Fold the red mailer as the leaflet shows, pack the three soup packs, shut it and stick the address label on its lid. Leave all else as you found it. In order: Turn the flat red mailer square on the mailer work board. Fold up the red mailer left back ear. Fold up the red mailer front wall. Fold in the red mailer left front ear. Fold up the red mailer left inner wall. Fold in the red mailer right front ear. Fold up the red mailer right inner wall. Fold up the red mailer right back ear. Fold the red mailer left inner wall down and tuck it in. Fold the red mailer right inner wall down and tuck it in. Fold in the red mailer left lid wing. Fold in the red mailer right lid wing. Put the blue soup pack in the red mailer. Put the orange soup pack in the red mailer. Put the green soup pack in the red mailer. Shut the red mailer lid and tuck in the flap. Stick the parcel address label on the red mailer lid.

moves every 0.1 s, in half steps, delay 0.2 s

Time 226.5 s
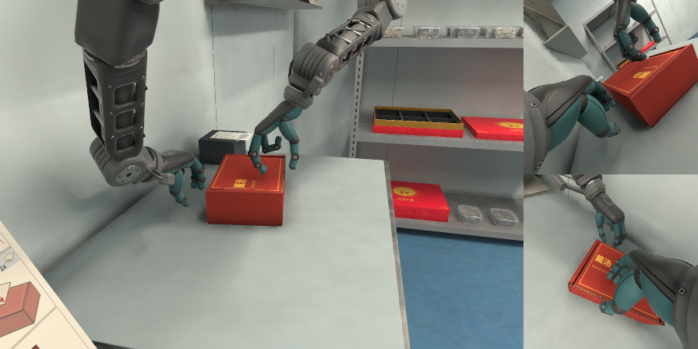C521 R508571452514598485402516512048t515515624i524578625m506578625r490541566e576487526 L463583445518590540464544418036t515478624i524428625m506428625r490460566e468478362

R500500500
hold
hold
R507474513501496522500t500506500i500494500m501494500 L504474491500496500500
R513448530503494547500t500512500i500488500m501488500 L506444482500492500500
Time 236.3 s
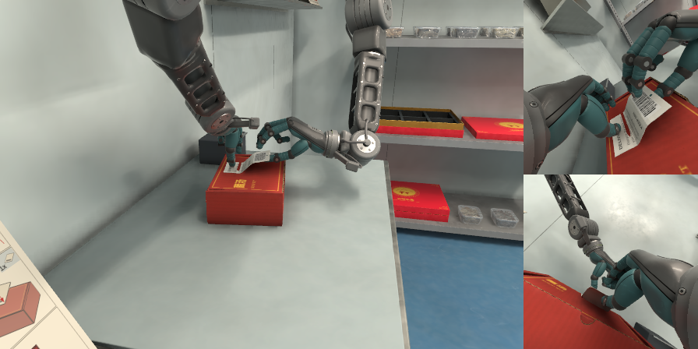C521 R502567468412547501453412501021t515527625i524562625m506563626r490540566e567493518 L484572475503594534492534406035t515478624i524428625m506428625r490460566e473483363

R501500498
hold
Rt501501500
R500500498
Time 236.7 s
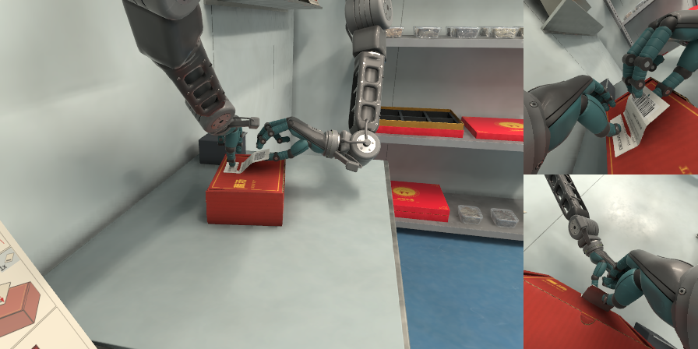C521 R502567468412547501453412501018t515530625i524562625m506563626r490540566e567493518 L484572475503594534492534406036t515478625i524428625m506428625r490460566e473482363

Lt500508500
Rt501501499
hold
R506500499
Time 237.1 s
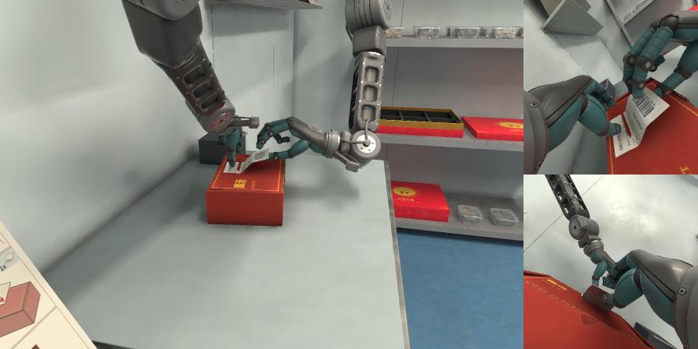C521 R502567468412547501453412501017t515531625i524562625m506563626r490540566e567493518 L484572475503594534492534406036t515478625i524428625m506428625r490460566e472482363

R514500499t501499500
R522500499500502498500 Lt499508501
R529500499
R539498499
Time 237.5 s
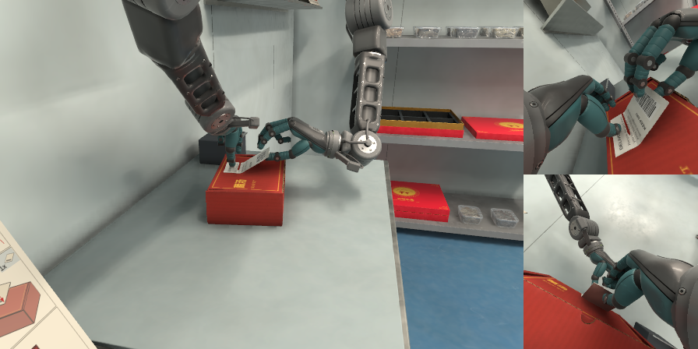C521 R503567468412547501453412501017t515531624i524562625m506563626r490540566e567493517 L484572475503594534492534406036t515479624i524428625m506428625r490460566e473483363

R549496498t500500501
R558492509500498498500e534486512
R562488528500494492500e546476545
R566482554503490485500 L497510497
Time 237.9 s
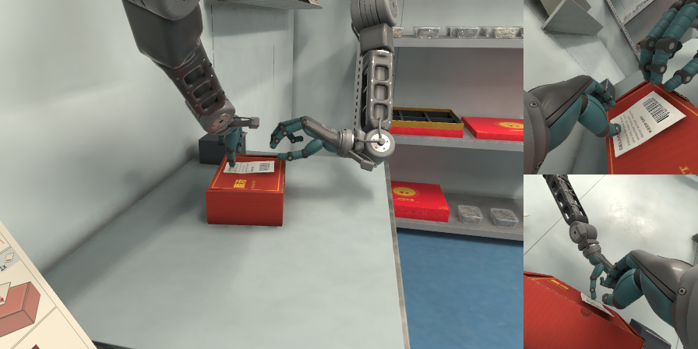C521 R511567468412548502452412502017t515530624i524562625m506563626r490540566e570492517 L484572475503594534492534406036t515479625i524428625m506428625r490460566e473482363

R565478575504484481500 L491512498t499509500
R564474587503482477500 L485514497
R563474592502482475500 L481514498
R557476581501484477500 L487512497500498502500
